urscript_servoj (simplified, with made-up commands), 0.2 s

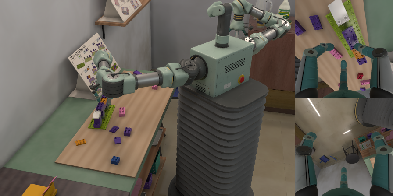R joints 121 90 -88 130 -133 154 91, 261 -428 239, 0 0 -100, 37 93 0, 142, tips 0 -82 147, 71 41 147, -71 41 147. L joints 120 81 -118 112 -122 109 39, 380 468 123, 1 2 -100, 71 71 2, 59, tips 0 39 146, 32 -19 146, -32 -19 146. Torso joints 347. Base. Camera -963 1225 1056, 68 -52 -52, -62 -78 -3
right: servoj([2.1192, 1.5773, -1.5298, 2.2703, -2.3153, 2.6913, 1.5928])
right: rq_move(0)
right: set_thumb([0.000, -0.082, 0.147])
right: set_index([0.071, 0.041, 0.147])
right: set_middle([-0.071, 0.041, 0.147])
left: servoj([2.0945, 1.4173, -2.0648, 1.9513, -2.1229, 1.8983, 0.6889])
left: rq_move(148)
left: set_thumb([0.000, 0.039, 0.146])
left: set_index([0.032, -0.019, 0.146])
left: set_middle([-0.032, -0.019, 0.146])
set_torso([0.347])
set_base([0.000, 0.000, 0.0000])

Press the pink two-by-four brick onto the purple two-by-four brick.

right: servoj([2.1187, 1.5763, -1.5296, 2.2693, -2.3152, 2.6912, 1.5929])
left: servoj([2.0952, 1.3621, -2.1148, 2.1278, -2.0661, 1.7974, 1.0865])
left: rq_move(145)
left: set_index([0.033, -0.020, 0.147])
left: set_middle([-0.034, -0.019, 0.146])
set_base([0.000, 0.000, -0.0005])
